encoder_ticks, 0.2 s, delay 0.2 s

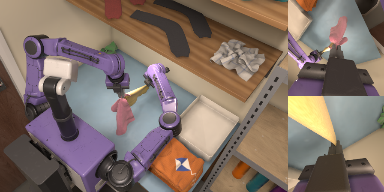R joints 100 11 79 63 -56 -72 -100, 645 41 120, 25 35 -90, 13 91 39, 4. L joints 154 18 75 102 -7 -103 -37, 340 -13 341, 17 -1 -98, -57 81 -11, 4. Torso joints 642. Base. Camera -197 -507 1189, 53 37 -76, 61 -79 4
3180,2172,2952,2760,1413,1233,913,4,3804,2252,2901,3211,1970,880,1623,4,642,0,0,2048

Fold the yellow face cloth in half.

3175,2140,2887,2702,1193,1403,941,3,3792,2244,2935,3197,1980,850,1558,0,642,0,0,2048
